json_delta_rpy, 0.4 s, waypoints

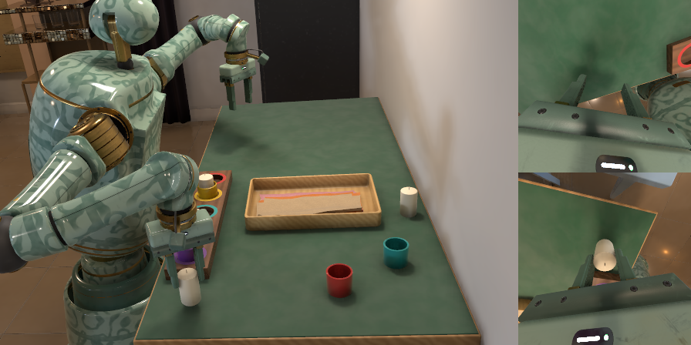R 315 -464 872, -1 1 -100, -93 -37 0, 37. L 387 257 959, -1 -1 -100, -60 -80 1, 64. Base. Camera 507 -1266 1467, -5 90 -44, 100 2 -8

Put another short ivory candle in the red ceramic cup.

{"right": {"position": {"x": 36.1, "y": 3.1, "z": 35.9}, "rotation": {"roll": 0.0, "pitch": 0.0, "yaw": 1.8}, "grip": 0.29}, "left": {"position": {"x": 0.2, "y": 0.0, "z": -0.1}}, "base": {"forward": -0.1, "left": -0.2, "turn_left": 0.0}}
